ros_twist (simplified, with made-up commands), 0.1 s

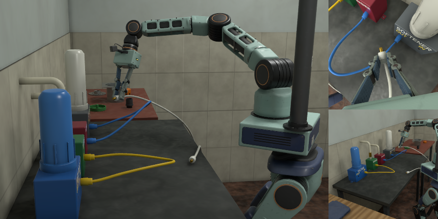R 639 56 1018, 2 43 -90, 100 -6 -1, 19. Base. Camera -275 1444 1345, 44 -87 -23, -89 -45 1

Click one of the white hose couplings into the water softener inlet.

twist: {linear: {x: 0.152, y: -0.072, z: -0.124}, angular: {x: 0.00, y: 0.02, z: -1.15}}
gripper: {position: 0.000}
cmd_vel: {linear: {x: 0.000, y: 0.000}, angular: {z: 0.00}}
